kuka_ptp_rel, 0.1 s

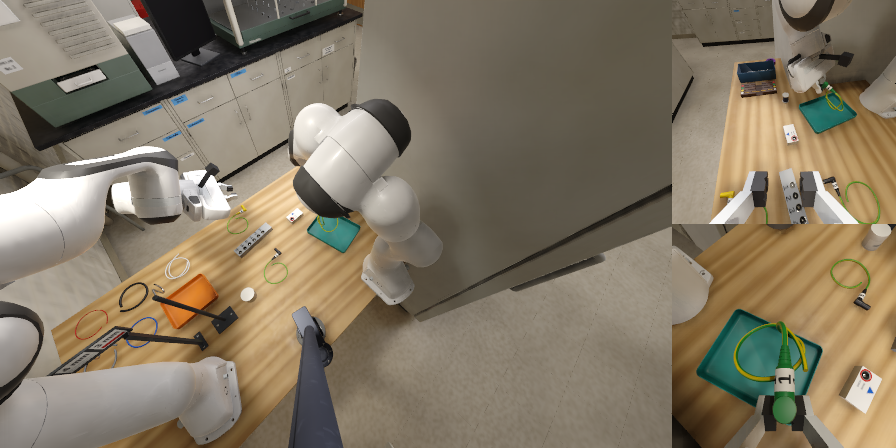R joints -82 -27 86 150 48 77 3, 369 -288 148, -45 38 -81, 63 77 2, 11. L joints 24 -2 7 136 85 47 57, 487 5 296, 2 -86 -52, -100 -2 0, 26. Camera -104 -36 897, 42 -27 -86, -54 -84 0

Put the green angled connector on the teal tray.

R: PTP_REL {A1 -7.04, A2 -1.53, A3 8.45, A4 -0.44, A5 2.70, A6 -2.29, A7 -2.23}
R: GRIP(0.0)
